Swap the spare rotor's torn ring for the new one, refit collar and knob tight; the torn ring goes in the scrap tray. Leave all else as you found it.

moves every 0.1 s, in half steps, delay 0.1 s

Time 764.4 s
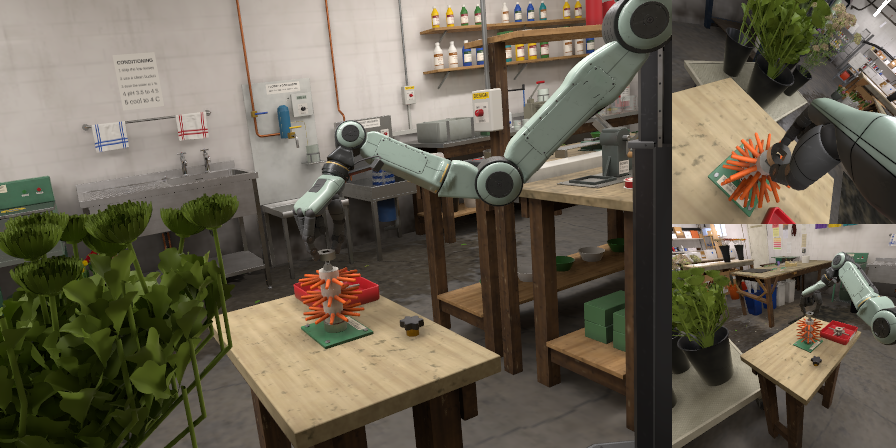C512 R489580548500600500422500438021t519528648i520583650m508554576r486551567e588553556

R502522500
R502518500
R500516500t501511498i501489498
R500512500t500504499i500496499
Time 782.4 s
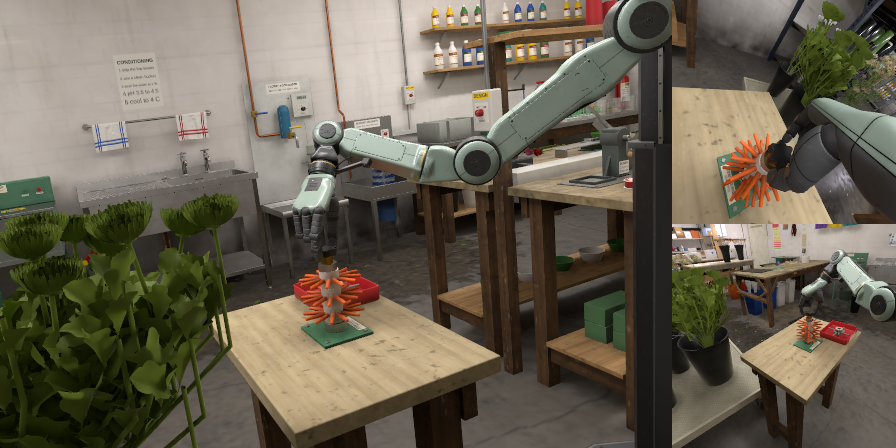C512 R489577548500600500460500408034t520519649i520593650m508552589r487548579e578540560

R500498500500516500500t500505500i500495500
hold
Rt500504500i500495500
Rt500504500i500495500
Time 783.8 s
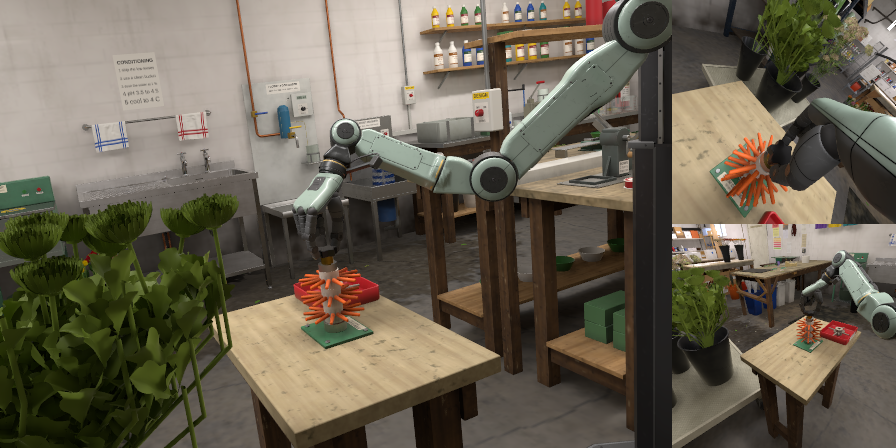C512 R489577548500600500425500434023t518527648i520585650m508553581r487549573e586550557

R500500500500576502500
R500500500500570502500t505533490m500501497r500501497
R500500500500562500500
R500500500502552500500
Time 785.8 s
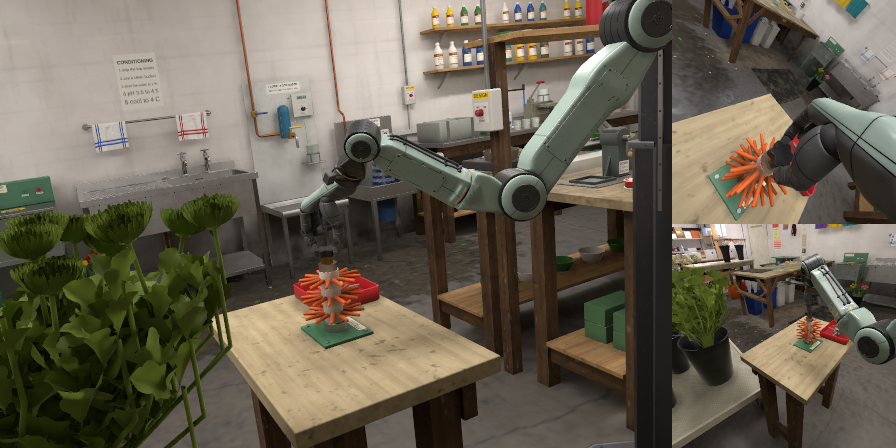C512 R489577548499600500422499563023t513526648i521584650m508554576r487552568e593558537

Rt520534490
R500500500
hold
R500500500500498500500t512521495i501482495
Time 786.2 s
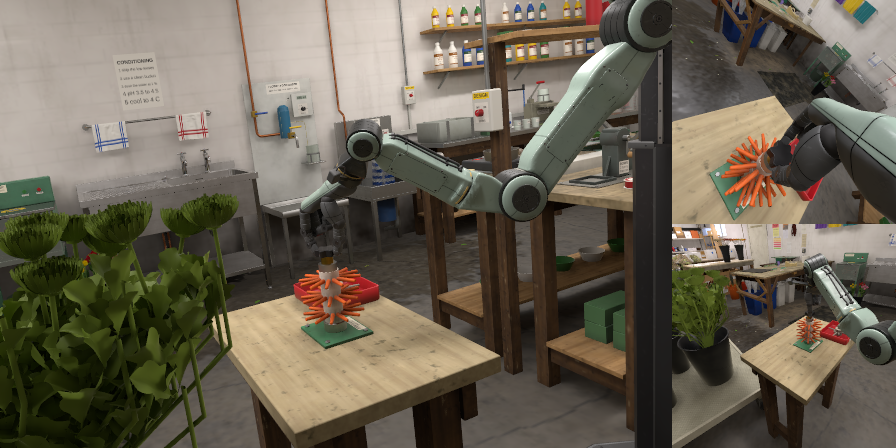C512 R489577548499600500421500561023t514526648i521584650m508554576r487552568e593558538

R500500500500484500500t502504500i500497500
R500500500500478500500t500499500i500501500
R500500500500488500500
Rt499500500
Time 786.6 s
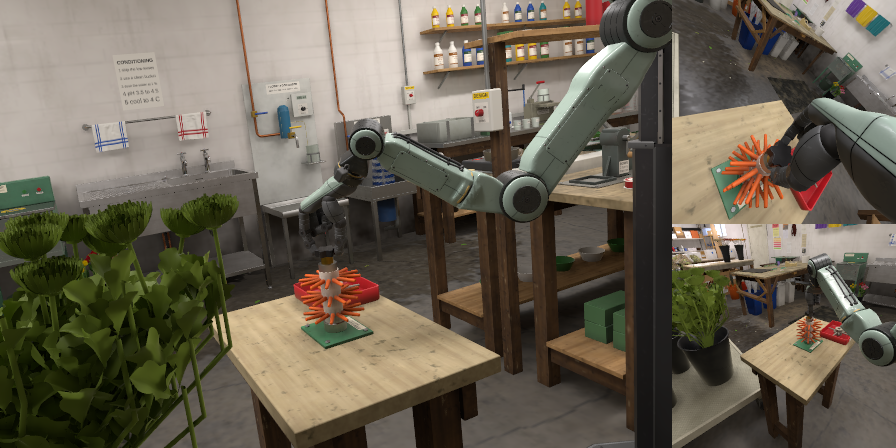C512 R489577548500600499414500551027t515524649i521586650m508554576r487552568e594559540

Rt499500500i500501500
Rt499497500i501504500
Rt502495500i500506500m500499505r500498505
Rt503497500i499504500m500500507r500499506
Rt504500500i499501500m500500507r500499506
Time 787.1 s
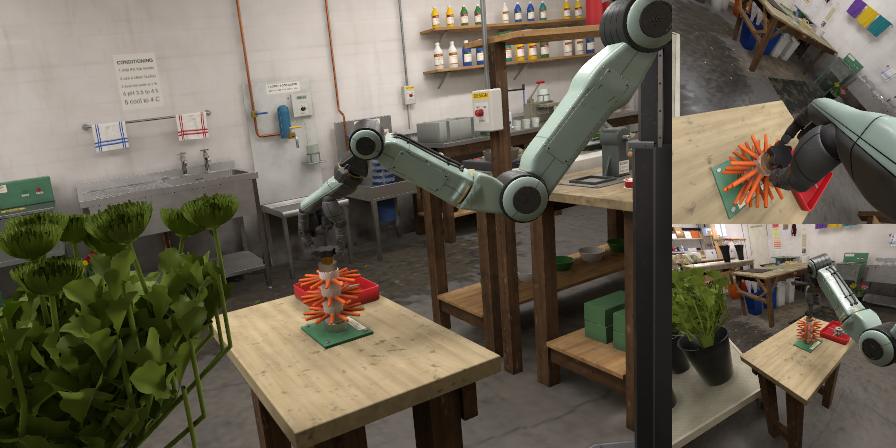C512 R489577548500600499414500551033t516520649i521591650m508553579r487551571e594559539

R500492500500498500500t503499500i499502500m500500507r500499506
R500474500500494500500t501495500i499505500m500499506r500498505
R502454506500492500500t501492500i499509500r500498504
R505442522500488500500t501491500i500510500m500500502
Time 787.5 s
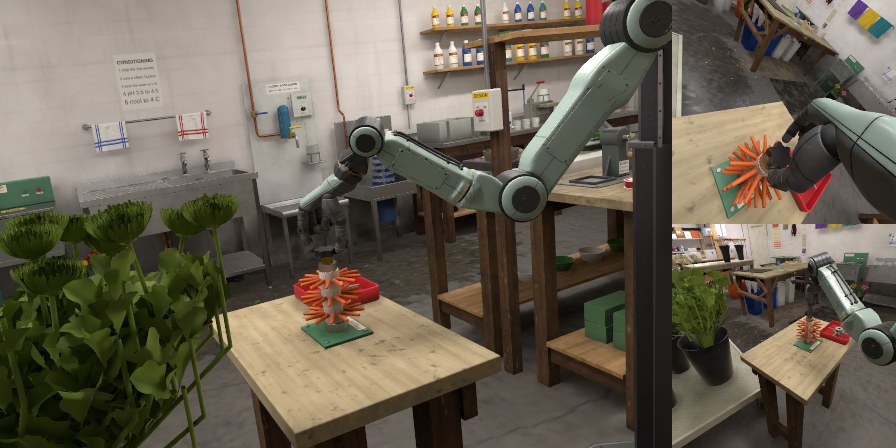C512 R489573548500600500413500549037t519517649i520595650m508552588r487549578e593558540

R509446545500484500500
R515464577500482500500i500503500
R521482599500482498500
R523492605500482498500
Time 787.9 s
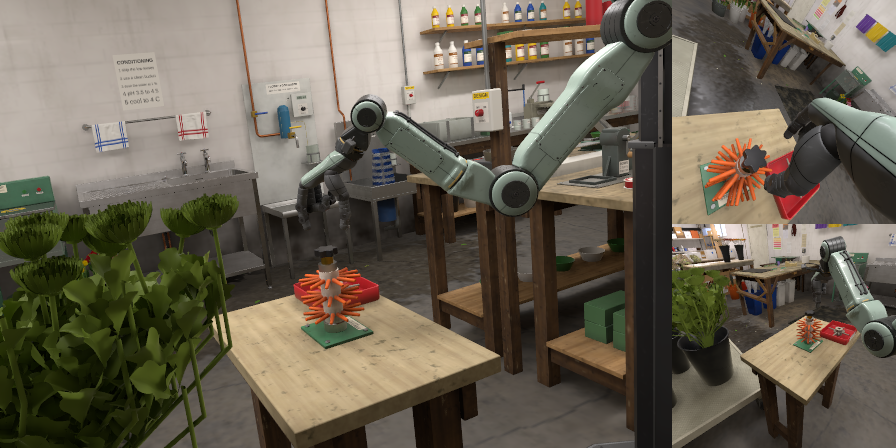C512 R491564558499600500408499539049t520510649i520603650m508553589r487548579e591556546

R523492603500482500500
R523494595500484500500
R520494581500486500500
R512496559500490500500
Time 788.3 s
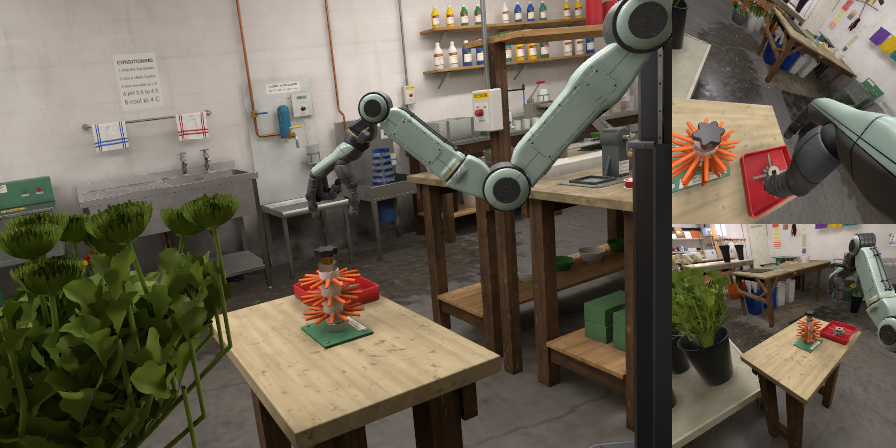C512 R497562582500600500403500525049t520509649i519603650m508553589r487548579e594556562

R506496536500494500500
R503498514
hold
hold
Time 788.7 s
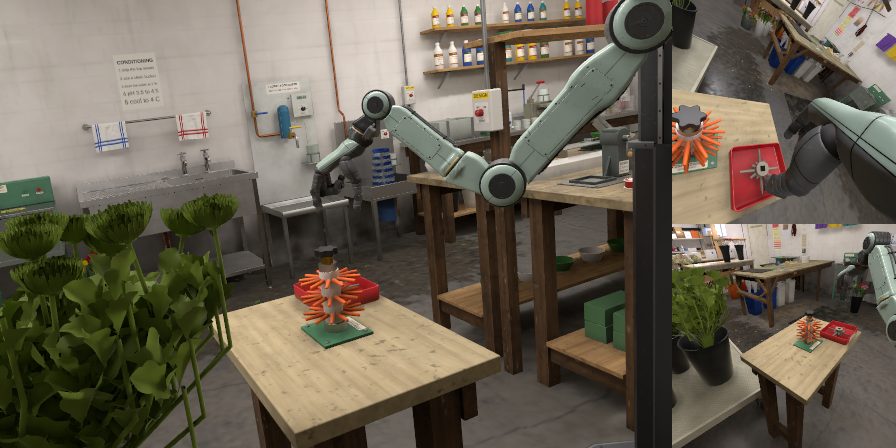C512 R498562589500600500402500521049t520509649i519603650m508553589r487548579e594555565

hold
hold
hold
hold
R502498498
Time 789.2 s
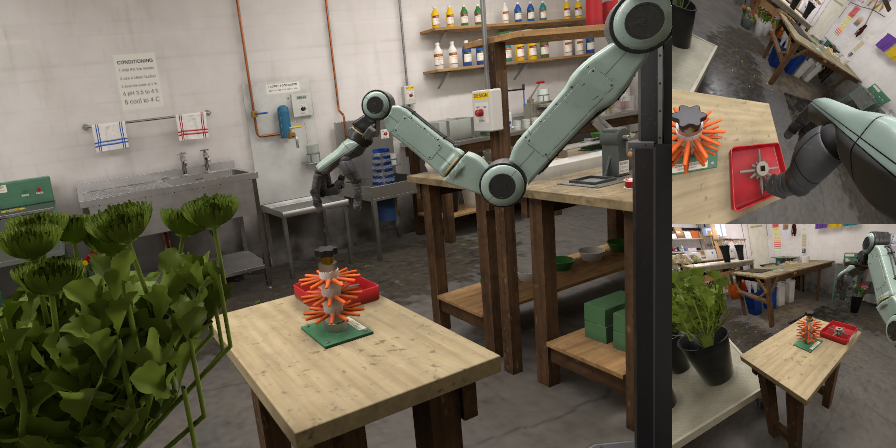C512 R498562589500600500402500521049t520509649i519603650m508553589r487548579e594555565

hold
hold
hold
hold
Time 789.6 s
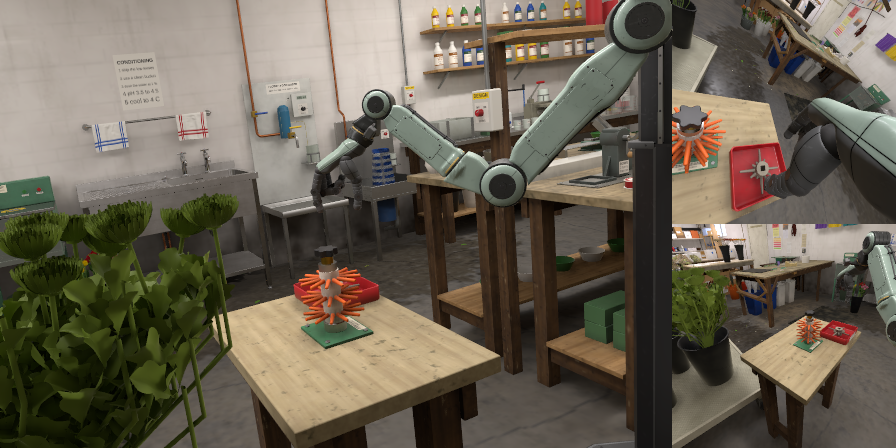C512 R498561589500600500402500521049t520509649i519603650m508553589r487548579e594555565

hold
hold
hold
hold
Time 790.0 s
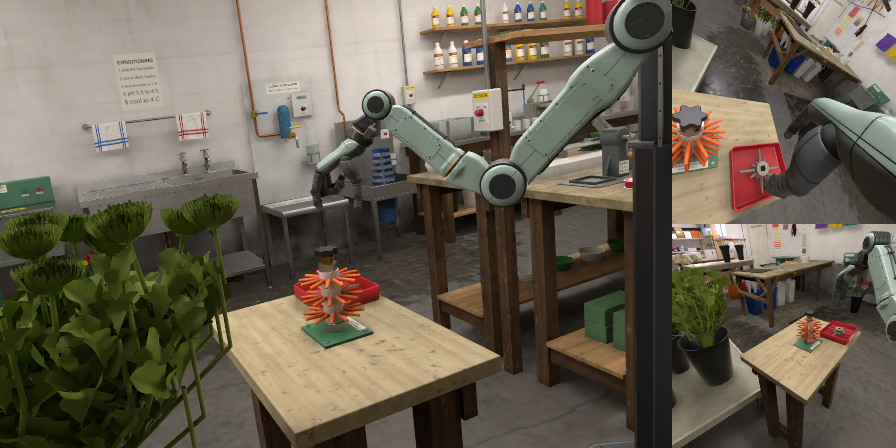C512 R498561589500600500402500521049t520509649i519603650m508553589r487548579e594555565

hold
hold
hold
hold
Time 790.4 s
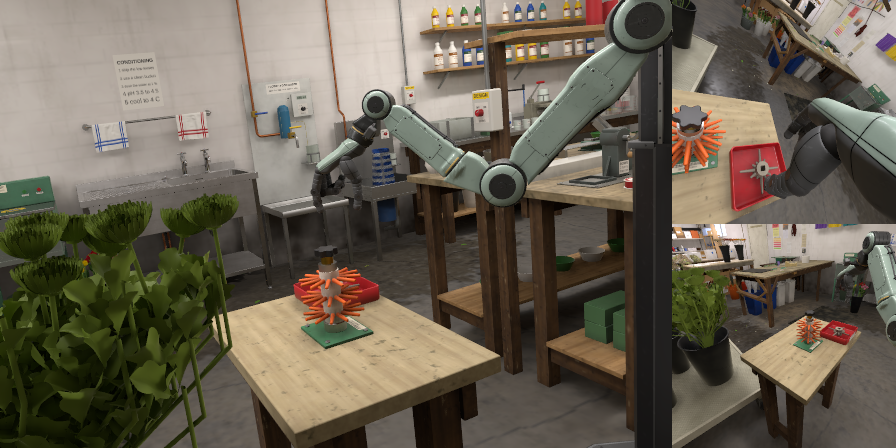C512 R498561589500600500402500521049t520509649i519603650m508553589r487548579e594555565

done
